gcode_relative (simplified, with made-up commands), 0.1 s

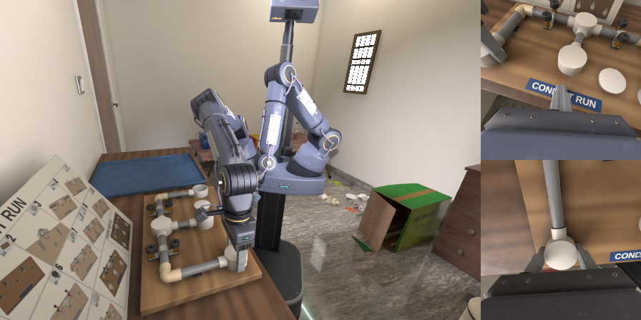R 609 -51 39, 0 0 -100, -83 -56 0, 59. L 442 -123 35, 50 -47 -72, -67 -74 1, 0. Base. Camera 1032 40 478, -91 -19 -36, -22 97 4

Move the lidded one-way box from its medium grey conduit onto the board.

T1 G91 G1 X-1.3 Y0.9 Z9.0 A0.0 B0.0 C0.5 S49.2
